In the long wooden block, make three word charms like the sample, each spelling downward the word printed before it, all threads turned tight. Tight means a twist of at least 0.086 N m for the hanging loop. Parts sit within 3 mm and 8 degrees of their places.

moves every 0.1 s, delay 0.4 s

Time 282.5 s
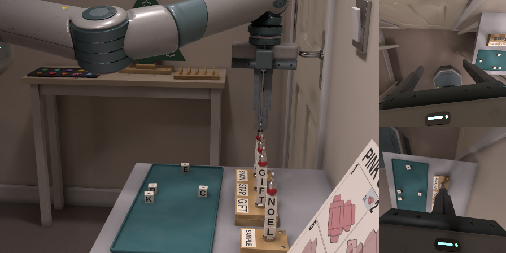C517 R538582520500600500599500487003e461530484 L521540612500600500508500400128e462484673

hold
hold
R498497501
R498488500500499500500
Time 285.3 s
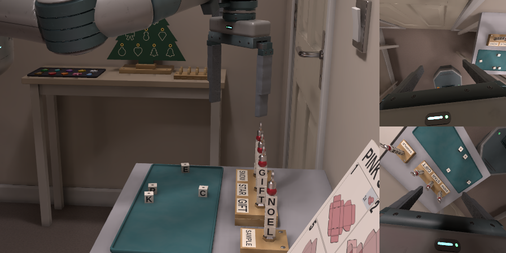C517 R524569511500600500435500576128e452520470 L520540612500600500508500400128e462484673

R489494495500454500500
R489495495500454500500
R489495495500454500500
R489495495500453500500
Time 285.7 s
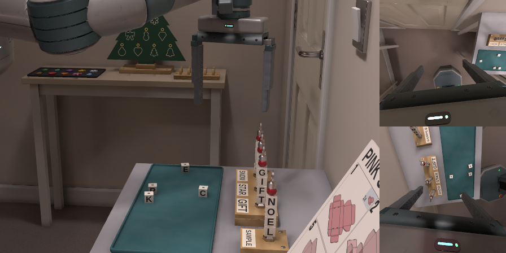C517 R520568510500600500405500532128e449520467 L520540612500600500508500400128e462484673

R490495495500453500500
R490495496500454500500
R489495495500454501500
R489495495500454501500
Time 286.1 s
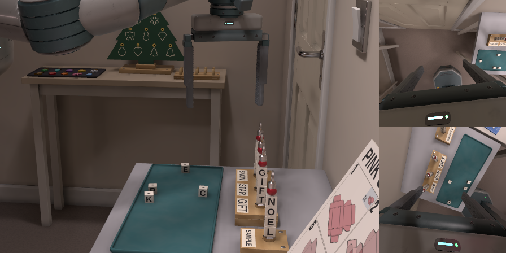C517 R517567508500600500402500480128e447519464 L520540612500600500508500400128e462484673

R489495495500453500500e495497494
R489495496500453500500e494497495
R489495496500455500500e495496496
R491496496500461500500
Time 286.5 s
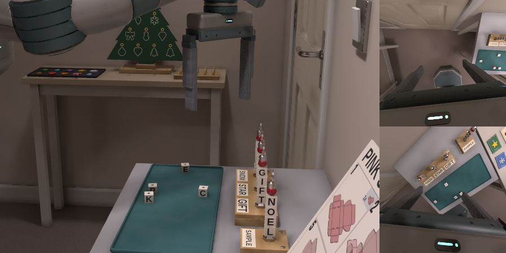C517 R514565506500600500426500433128e444519462 L520540612500600500508500400128e462484673

R493496497500470500500
R495497499500481500500
hold
hold
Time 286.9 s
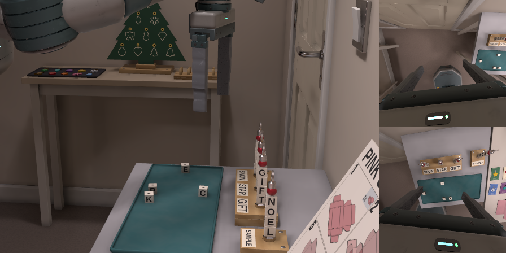C517 R511564504500600500470500405128e442518460 L520540612500600500508500400128e462484673

hold
hold
hold
hold
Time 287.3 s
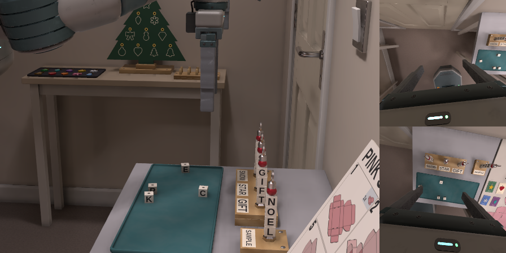C517 R510564503500600500491500400128e440518459 L520540612500600500508500400128e462484673

hold
hold
hold
hold
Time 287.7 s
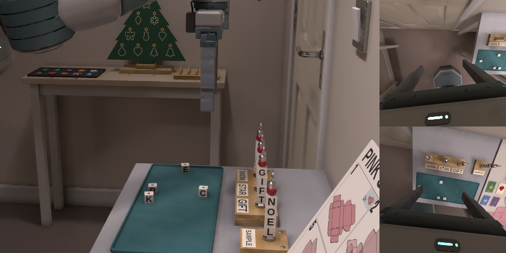C517 R510564503500600500491500400128e440518459 L520540612500600500508500400128e462484673

hold
hold
hold
hold
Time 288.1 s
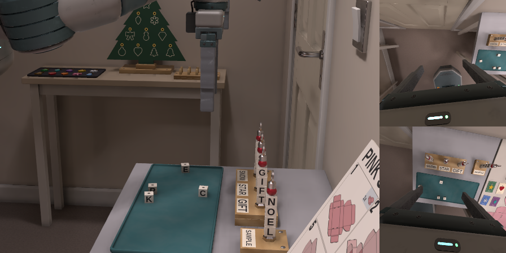C517 R510564503500600500491500400128e440518459 L520540612500600500508500400128e462484673

done
